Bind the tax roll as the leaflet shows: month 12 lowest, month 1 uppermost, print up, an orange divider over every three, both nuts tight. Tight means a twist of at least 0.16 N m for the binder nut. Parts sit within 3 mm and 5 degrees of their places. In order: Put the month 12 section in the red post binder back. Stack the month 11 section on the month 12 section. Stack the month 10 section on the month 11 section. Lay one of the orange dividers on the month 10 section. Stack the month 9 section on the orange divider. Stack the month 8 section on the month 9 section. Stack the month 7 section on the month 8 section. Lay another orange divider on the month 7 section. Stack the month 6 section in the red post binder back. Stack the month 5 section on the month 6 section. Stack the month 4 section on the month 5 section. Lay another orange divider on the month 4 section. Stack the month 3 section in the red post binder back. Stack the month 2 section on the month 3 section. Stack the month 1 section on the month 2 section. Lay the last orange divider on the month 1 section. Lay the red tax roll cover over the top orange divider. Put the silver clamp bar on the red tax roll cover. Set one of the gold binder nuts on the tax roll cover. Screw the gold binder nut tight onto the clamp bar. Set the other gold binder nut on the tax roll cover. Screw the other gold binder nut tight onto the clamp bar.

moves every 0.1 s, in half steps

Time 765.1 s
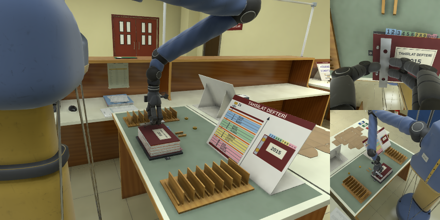C519 R487605505499600500538500407016t500479659i515518660m485517661e575464470

R493500528499502503500
R492502524
R494500516
hold
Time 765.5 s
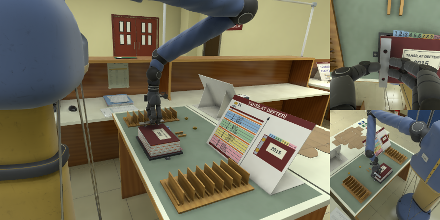C519 R486606510498600499537500407016t500479659i515518660m485517661e573465473

hold
hold
hold
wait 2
R499498498
